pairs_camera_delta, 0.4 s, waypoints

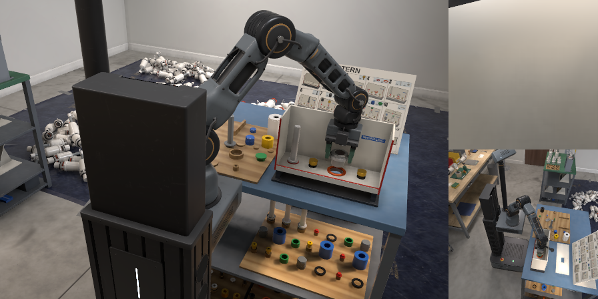R 353 17 1200, -4 88 48, 92 22 -32, 57. Base. Camera 701, 3 -87 -48

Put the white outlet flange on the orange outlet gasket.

position x=-1 y=+9 z=+5 rotation rx=+0.0 ry=+0.0 rz=-0.1 grip=-11 | base forward=+0 left=+0 turn_left=+0.0
